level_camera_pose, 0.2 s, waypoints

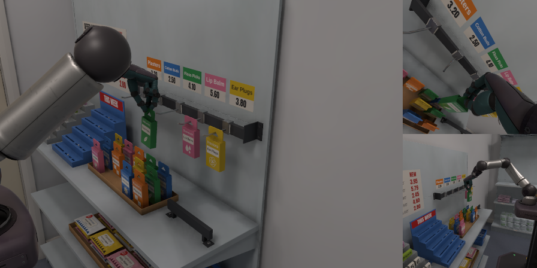R -156 344 1058, 20 96 -18, 77 -4 64, 0, tips 15 39 124, 24 52 125, 6 52 125, -10 43 56, -22 41 51. Base. Camera 642, 0 37 93, 100 -1 0
R461586514520596482577496564000t500500500i500500500m500500500r500500500l500500500 B500500500

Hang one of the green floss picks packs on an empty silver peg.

R462586516525595481575493565000t501510497i499494498m500494497
